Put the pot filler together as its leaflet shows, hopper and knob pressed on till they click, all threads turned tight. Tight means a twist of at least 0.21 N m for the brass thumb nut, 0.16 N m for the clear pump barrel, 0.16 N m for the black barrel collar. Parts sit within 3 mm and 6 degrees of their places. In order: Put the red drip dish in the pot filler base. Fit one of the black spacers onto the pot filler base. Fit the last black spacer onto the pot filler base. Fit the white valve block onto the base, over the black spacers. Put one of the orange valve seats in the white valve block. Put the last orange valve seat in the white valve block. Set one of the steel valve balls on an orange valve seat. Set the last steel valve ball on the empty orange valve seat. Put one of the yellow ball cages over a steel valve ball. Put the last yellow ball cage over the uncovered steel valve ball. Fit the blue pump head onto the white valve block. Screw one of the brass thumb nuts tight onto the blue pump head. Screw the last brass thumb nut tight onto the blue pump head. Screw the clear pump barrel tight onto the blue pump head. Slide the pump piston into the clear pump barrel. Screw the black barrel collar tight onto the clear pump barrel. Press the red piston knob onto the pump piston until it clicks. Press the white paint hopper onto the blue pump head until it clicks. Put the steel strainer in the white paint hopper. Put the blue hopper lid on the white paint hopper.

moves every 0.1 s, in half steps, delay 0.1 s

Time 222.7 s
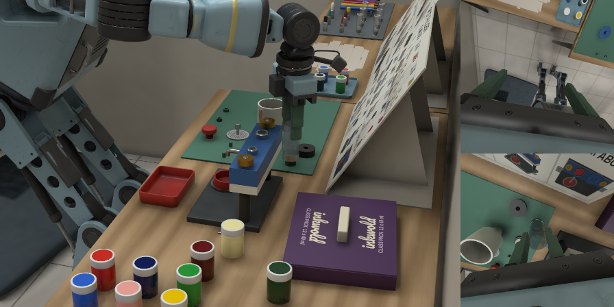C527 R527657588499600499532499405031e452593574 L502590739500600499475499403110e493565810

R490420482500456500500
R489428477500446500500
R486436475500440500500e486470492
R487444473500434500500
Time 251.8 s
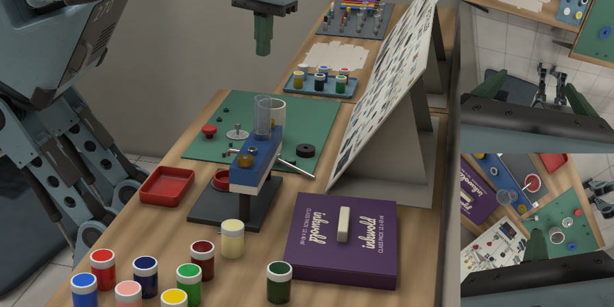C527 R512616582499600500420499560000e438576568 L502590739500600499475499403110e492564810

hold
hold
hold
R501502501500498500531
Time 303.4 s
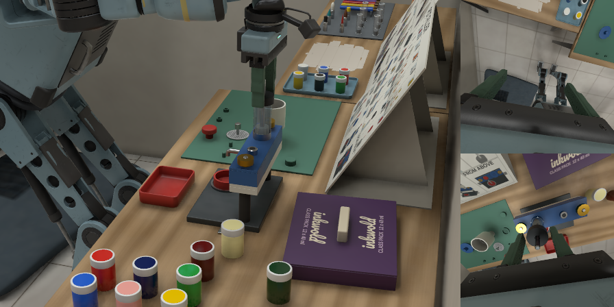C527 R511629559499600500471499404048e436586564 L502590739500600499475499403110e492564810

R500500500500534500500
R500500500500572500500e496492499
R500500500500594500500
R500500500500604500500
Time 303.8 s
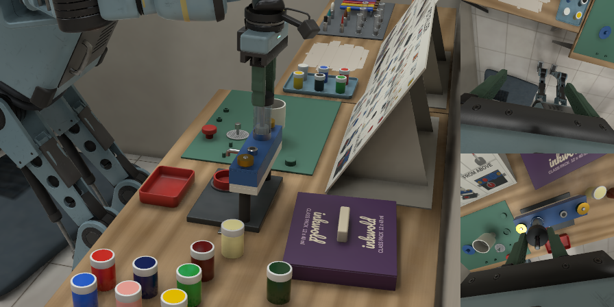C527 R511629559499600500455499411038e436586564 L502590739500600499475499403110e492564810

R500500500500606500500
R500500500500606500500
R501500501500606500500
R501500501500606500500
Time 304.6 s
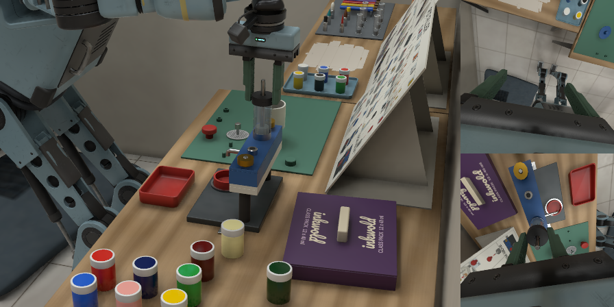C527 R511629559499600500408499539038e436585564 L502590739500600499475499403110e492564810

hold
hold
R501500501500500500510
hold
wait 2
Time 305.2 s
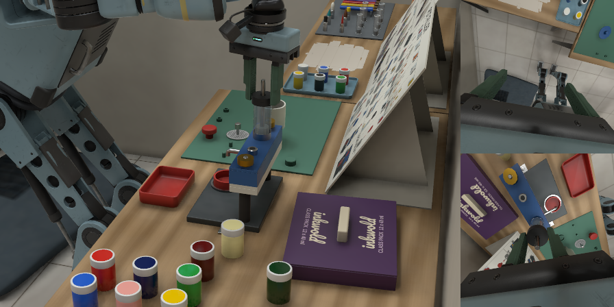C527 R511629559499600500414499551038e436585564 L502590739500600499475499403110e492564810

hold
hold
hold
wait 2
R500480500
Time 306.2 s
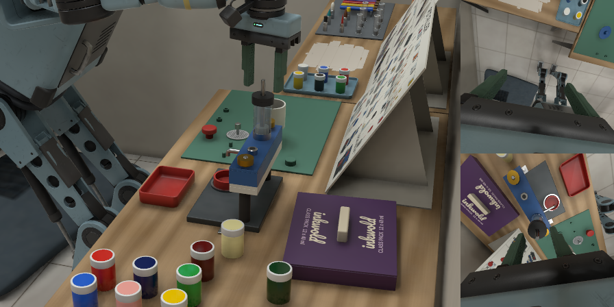C527 R511621560499600500414499552048e437582565 L502590739500600499475499403110e492564810

R470488564500494500500
R465518578501492501500e469504486
R462540584501492501500
R463554585501492501500
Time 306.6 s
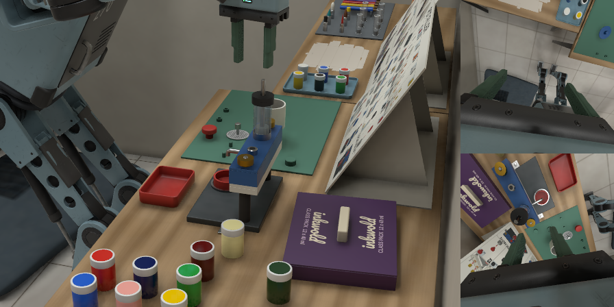C527 R506617572499600499412500548048e432581564 L502590739500600499475499403110e492564810

R463560582501492501500
R465564581503492500500
R466568576501492499500
R466570574500492500500
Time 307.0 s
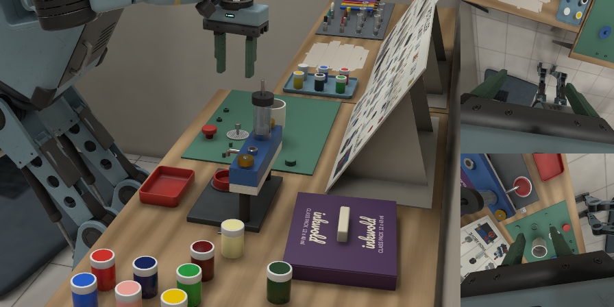C527 R499630590499600499410500543048e429585561 L502590739500600499475499403110e492564810

R468572572501492501500
R471574569501492501500e510516501
R471576569501494501500
R473576564500494500500
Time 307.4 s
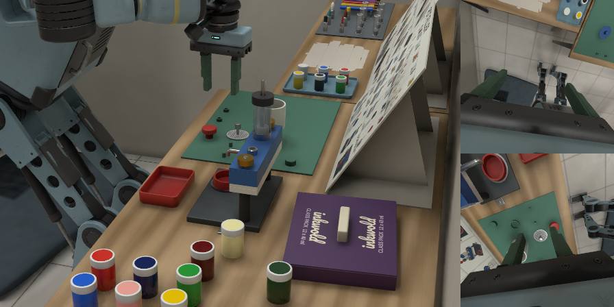C527 R492645605499600499407500537048e430590561 L502590739500600499475499403110e492564810

R476574555501494499500
R482562538
R490544521501498501500
R496522510
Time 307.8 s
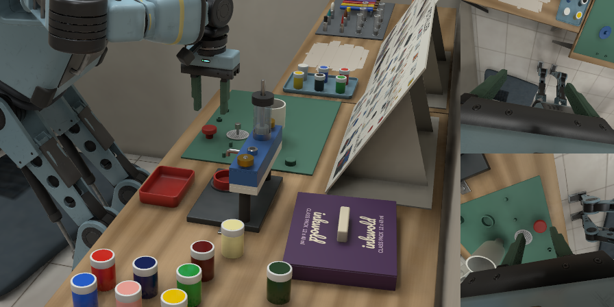C527 R487661617500600499406500534048e434596563 L502590739500600499475499403110e492564810

hold
R500500500
hold
R500504500
R499520499
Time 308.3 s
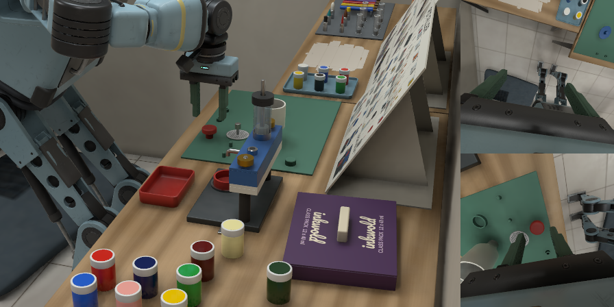C527 R487664618499600499406500533048e435597563 L502590739500600499475499403110e492564810

R500536497
R500544497
R500540500e506508503
R500524500e506502503
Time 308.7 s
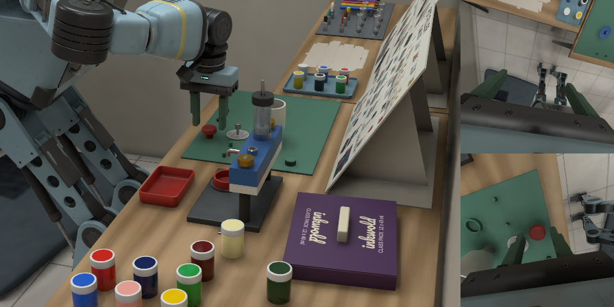C527 R487670618499600499406499533048e435600564 L502590739500600499475499403110e492564810

Re500502500
hold
R500500500
R500502500500500500476
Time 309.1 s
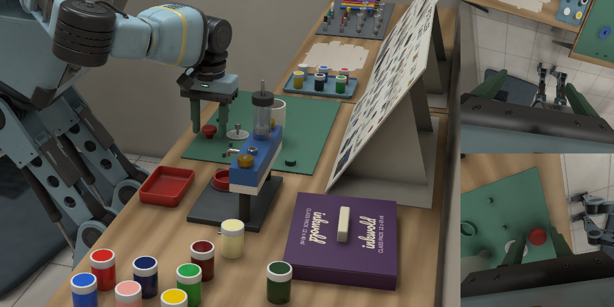C527 R487673618499600499406500533048e436601564 L502590739500600499475499403110e492564810

hold
hold
hold
R500498500
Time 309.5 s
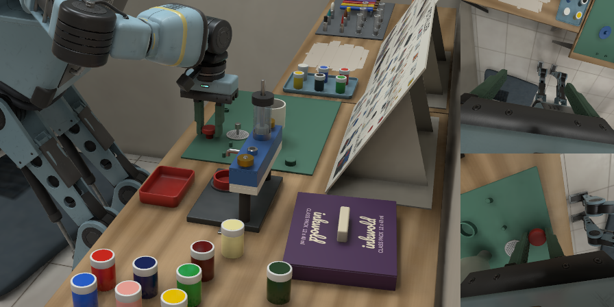C527 R487673618499600499406500533030e436601564 L502590739500600499475499403110e492564810

R500486500
R500468497500500500490
R503448489
R510432476
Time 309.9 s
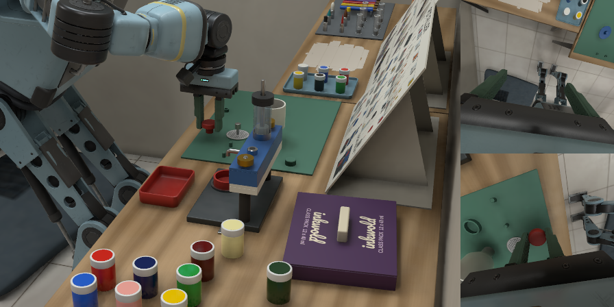C527 R487669617499600499406500533030e435600563 L502590739500600499475499403110e492564810

R518422462
R524420448
R525422441500502500500e479466493
R528426438e484468496
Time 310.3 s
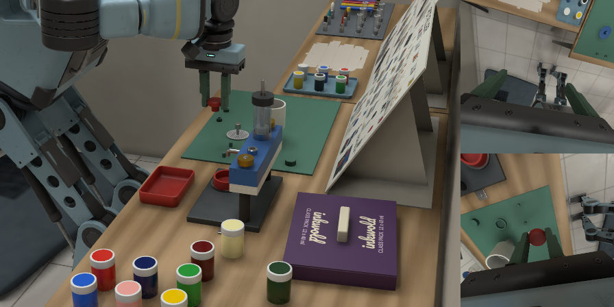C527 R491652608499600500406499533030e431594562 L502590739500600499475499403110e492564810

R531428435e489474497
R531432432e489480497
R531434429499502499500e497480500
R532436428e500480503
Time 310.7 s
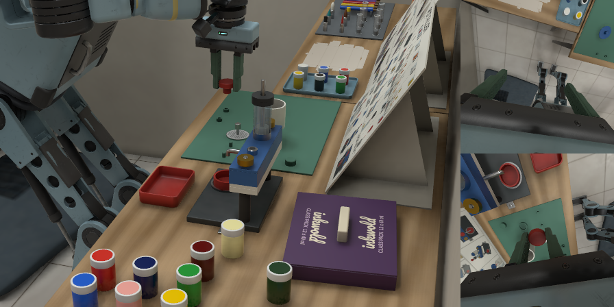C527 R497637594499600500406499534030e428588561 L502590739500600499475499403110e492564810

R532440428e509482506
R534440426500502500500e514480508
R534440424e520476511
R534444424497502500500
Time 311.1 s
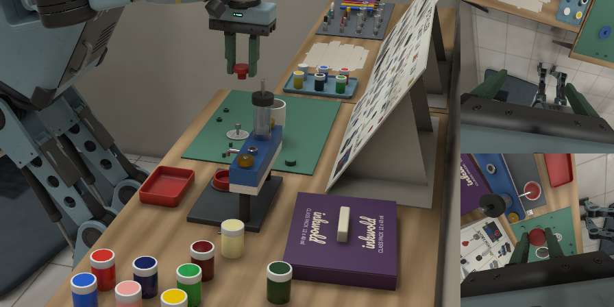C527 R503623578499600501406499535030e429584562 L502590739500600499475499403110e492564810

R534452424497502500500
R532464428
R525484446
R517502466
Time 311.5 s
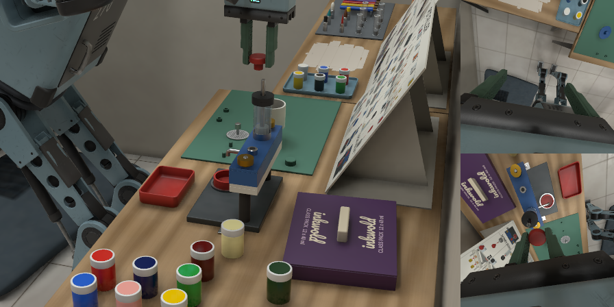C527 R510614562499600501407499536030e435579565 L502590739500600499475499403110e492564810

R507508482
R503504494
R500500500500502500500
hold
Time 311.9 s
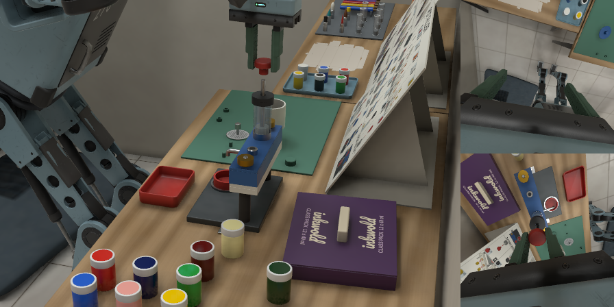C527 R511615559499600500407499536030e438579566 L502590739500600499475499403110e492564810

hold
R500502500
R500504500
R499508499
R499510499
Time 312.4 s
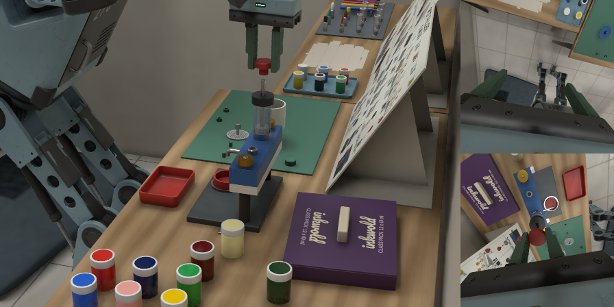C527 R511615559499600500407499537030e438579566 L502590739500600499475499403110e492564810

R500510500
R500508500
R500508500
R500510500
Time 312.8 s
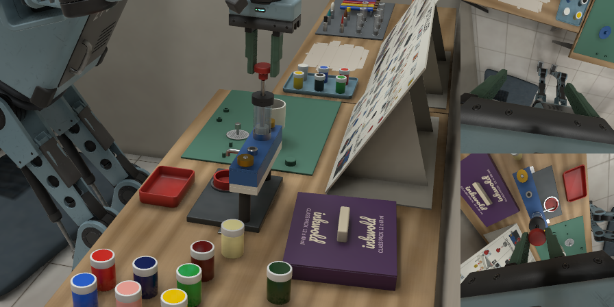C527 R511617559499600500407499537030e437580566 L502590739500600499475499403110e492564810

R500510500
R500510500
R500508500
R500506500
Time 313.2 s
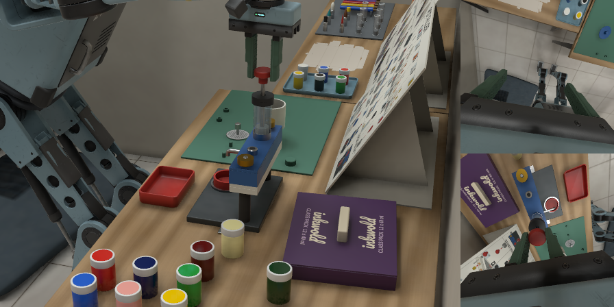C527 R511619559499600500407499537030e437581566 L502590739500600499475499403110e492564810

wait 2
R500506500
R500508500
R500512500
R500516500
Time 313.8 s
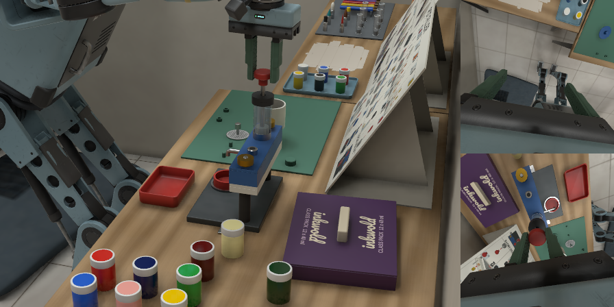C527 R511620559499600500407499537030e437582565 L502590739500600499475499403110e492564810

R500520497
R500524497
hold
hold
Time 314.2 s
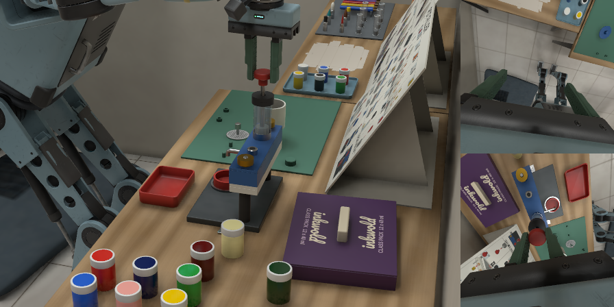C527 R511620559500600500407500537030e437582565 L501590739500600499475499403110e492564810

R500528497
R500532497
R500534497
R500536497
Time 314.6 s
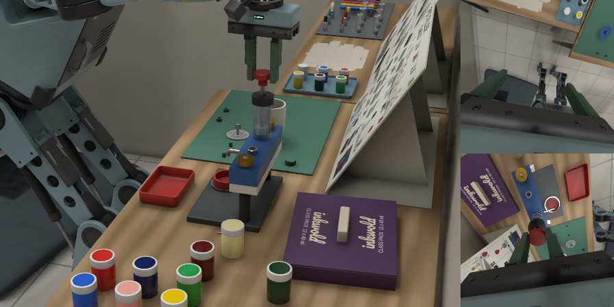C527 R511620559500600500407500537030e436582565 L501590739500600499475499403110e492564810

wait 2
R500528497
R500518497
R500512497
R501506499501500501511
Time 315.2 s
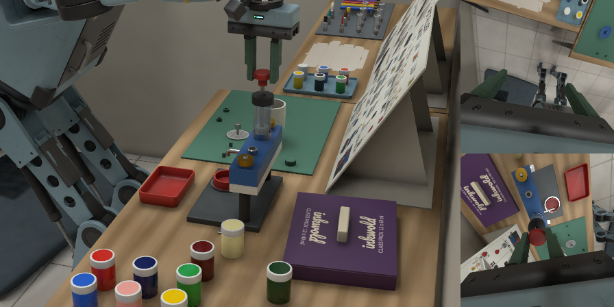C527 R511620559500600500407500537030e436582565 L501590739500600499475499403110e492564810

hold
hold
hold
R500498500
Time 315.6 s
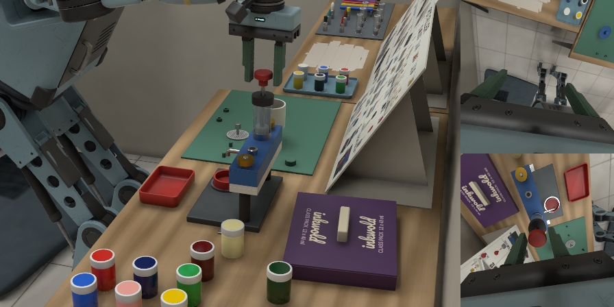C527 R511621559499600501407499537041e437582565 L502590739500600499475499403110e492564810

hold
hold
hold
R500478500
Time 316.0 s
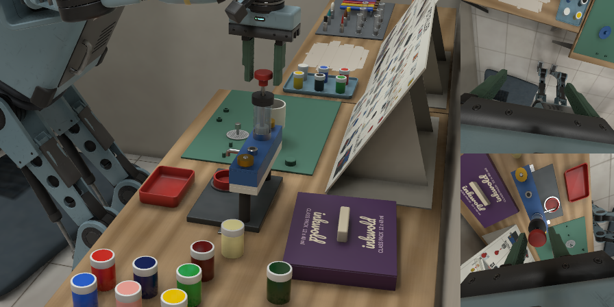C527 R511620559499600500407499537041e437582565 L502590739500600499475499403110e492564810

R501456504
R503452525
R507466549
R509492576
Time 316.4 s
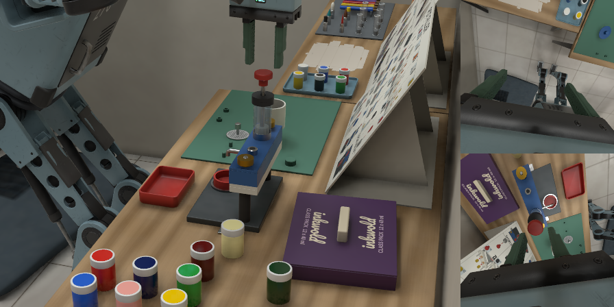C527 R511612563499600501407499537041e438579567 L502590739500600499475499403110e492564810

R512518596500500500533e513498507
R513538603
R512548602
R512556596
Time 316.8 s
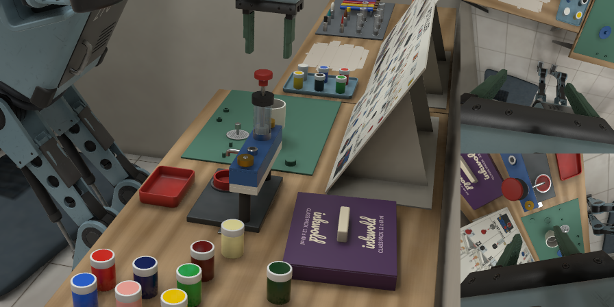C527 R514617583500600500407500537068e441579568 L502590739500600499475499403110e492564810

R512562593
R510568589
R509574585
R509578574e530522518
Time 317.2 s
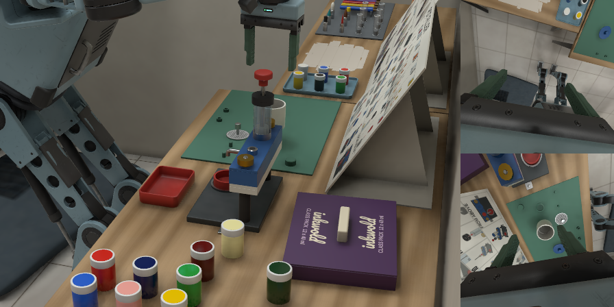C527 R517631602499600499407500537074e447583571 L502590739500600499475499403110e492564810

R509578562
R507566541
R501552521
R501528507
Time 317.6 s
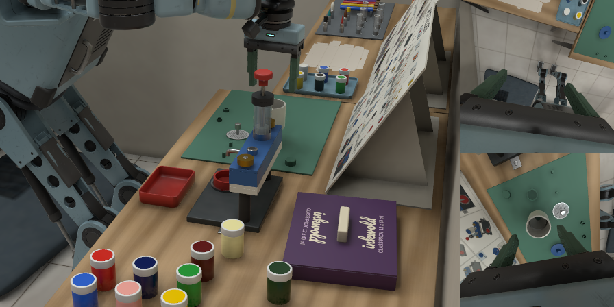C527 R519646614499600499407500537074e453589575 L502590739500600499475499403110e492564810

hold
hold
hold
R499514499
R499530499
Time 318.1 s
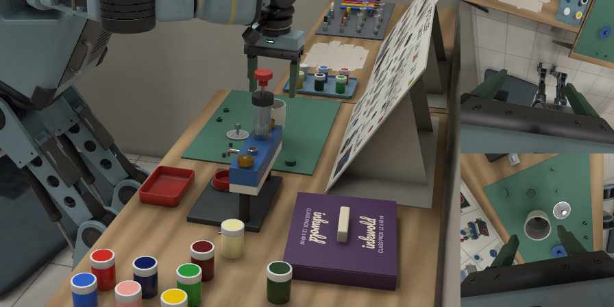C527 R519648614500600499407500537074e453591575 L502590739500600499475499403110e492564810

R499542499
R500544500
R500542500
R500534500
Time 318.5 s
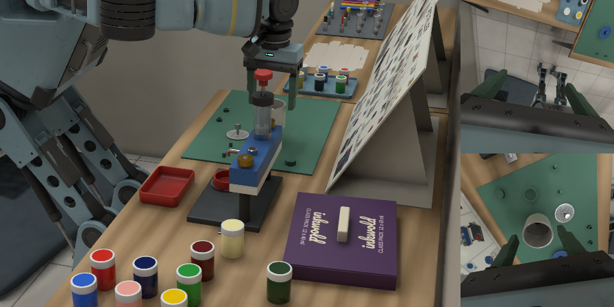C527 R519656614500600499407500537074e454594575 L502590739500600499475499403110e492564810

R500518500
hold
hold
R500500500500500500476
